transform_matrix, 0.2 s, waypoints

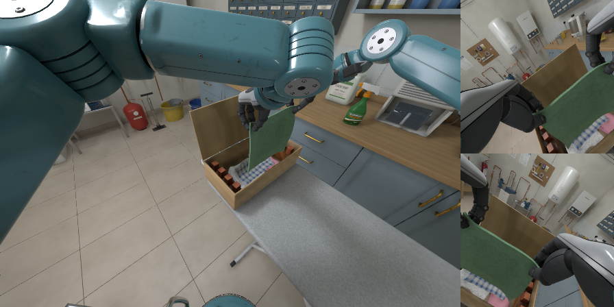R 606 -146 1169, -4 20 -98, 75 65 10, 0, tips 16 42 123, 20 55 124, 4 56 124. L 496 -18 1169, 19 -7 -98, -76 -65 -10, 0, tips 15 -40 123, 22 -55 125, 4 -54 124. Base. Head 6 43. Camera 141 8 1396, 73 7 -68, 10 -99 0
right matrix: -0.655 0.754 -0.039 0.606 0.735 0.648 0.199 -0.146 0.175 0.102 -0.979 1.169; gripper: 0.000; thumb: 0.016 0.042 0.123; index: 0.020 0.055 0.124; middle: 0.004 0.056 0.124
left matrix: 0.627 -0.755 0.190 0.496 -0.759 -0.648 -0.068 -0.018 0.174 -0.102 -0.979 1.169; gripper: 0.000; thumb: 0.015 -0.040 0.123; index: 0.022 -0.055 0.125; middle: 0.004 -0.054 0.124
base: 0.000 0.000 0.000
head: 0.101 0.752

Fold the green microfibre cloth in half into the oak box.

right matrix: -0.685 0.728 -0.037 0.615 0.709 0.677 0.199 -0.142 0.170 0.110 -0.979 1.152; thumb: 0.017 0.056 0.117; index: 0.020 0.047 0.121; middle: 0.004 0.052 0.122
left matrix: 0.660 -0.726 0.193 0.500 -0.731 -0.680 -0.059 -0.019 0.175 -0.102 -0.979 1.152; thumb: 0.017 -0.057 0.117; index: 0.021 -0.043 0.120; middle: 0.004 -0.050 0.122
